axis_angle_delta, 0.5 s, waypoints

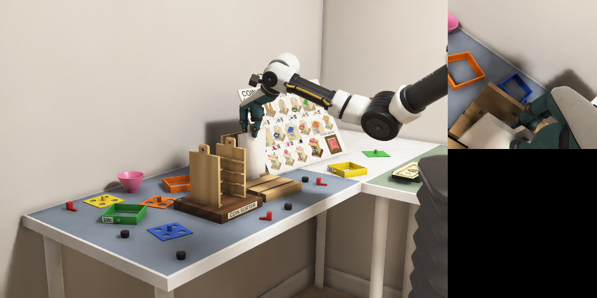R 557 -580 168, 0 0 -100, 82 -57 0, 3, tips 16 37 125, 24 56 126, 7 56 125, -10 41 58, -21 41 53. Base. Camera 339 992 516, 18 -95 -24, -98 -19 -1

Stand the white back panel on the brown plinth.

position: 2.5 1.9 4.4; rotation: -0.43 -0.67 -0.61 0.2; gripper: 0.0; thumb: 0.1 1.2 -0.4; index: -0.1 -0.5 -0.1; middle: -0.1 -0.6 -0.3; ring: -0.1 0.2 -0.2; little: 0.0 0.0 -0.1
base: 0.0 0.0 0.0
